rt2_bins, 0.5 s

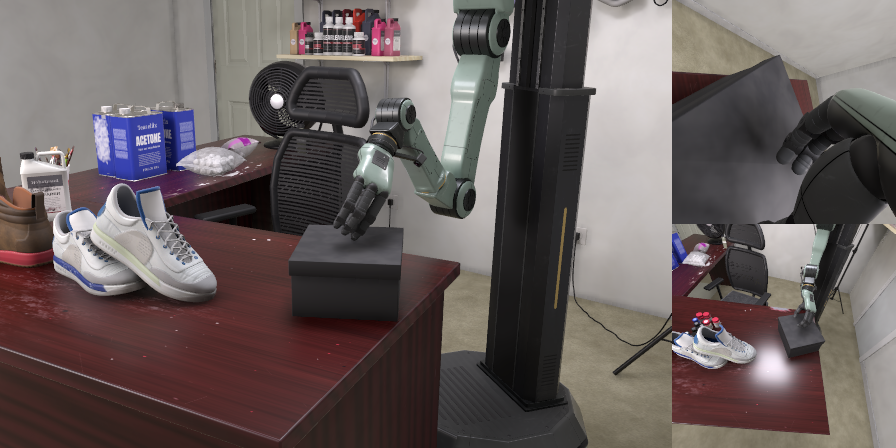R 505 280 140, 48 -13 -87, 26 97 0, 60, tips 19 16 148, 27 95 150, 5 96 150, -16 96 145. Camera 903 1469 513, -28 -92 -28, -96 29 0

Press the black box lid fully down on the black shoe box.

0 128 128 122 128 128 128 121 128 128 128 128 129 128 128 128 128 128 128 128
